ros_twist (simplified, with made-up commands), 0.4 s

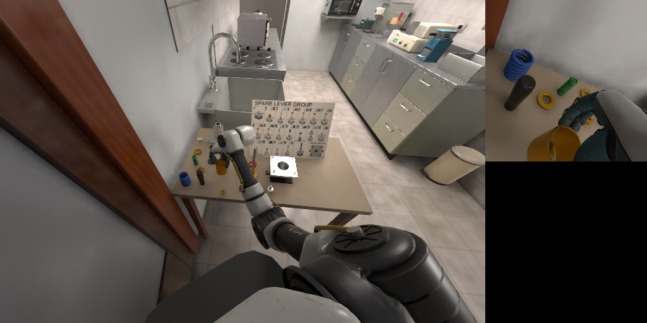R 562 -199 105, 1 1 -100, 85 53 1, 47, tips 15 16 124, 24 76 125, 6 78 125, -9 40 58, -21 40 53. Base. Head -29 46. Camera 85 -41 672, 58 -33 -75, -48 -88 2

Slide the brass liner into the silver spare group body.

twist: {linear: {x: 0.037, y: -0.140, z: 0.170}, angular: {x: 0.01, y: 0.00, z: -0.64}}
gripper: {position: 0.032}
thumb: {thumb_x: 0.000, thumb_y: 0.000, thumb_z: 0.000}
index: {index_x: 0.000, index_y: 0.000, index_z: 0.000}
middle: {middle_x: 0.000, middle_y: 0.000, middle_z: 0.000}
ring: {ring_x: -0.002, ring_y: 0.002, ring_z: -0.002}
little: {little_x: 0.000, little_y: 0.000, little_z: 0.000}
cmd_vel: {linear: {x: 0.000, y: 0.000}, angular: {z: 0.000}}
head: {pan: 0.00, tilt: 0.00}
